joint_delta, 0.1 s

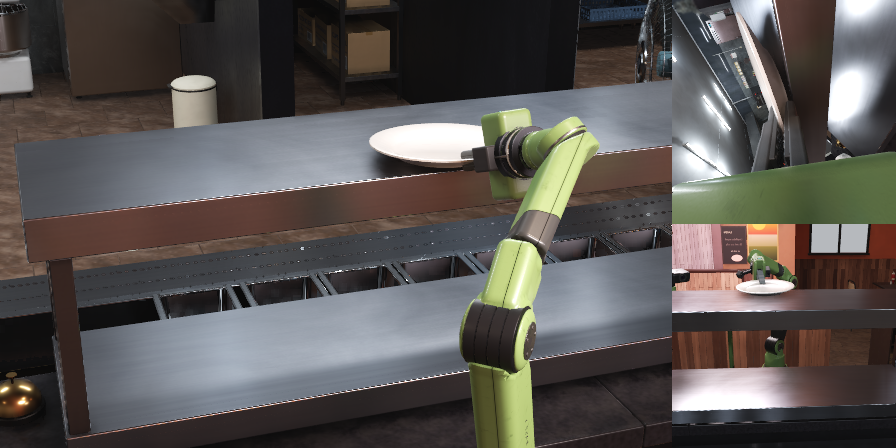R joints 44 -25 91 30 80 16, 305 -52 1439, 92 14 -36, -36 -5 -93, 5. Camera -992 530 1931, 88 -27 -38, -29 -96 -1

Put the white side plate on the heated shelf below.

R502508470492514510495
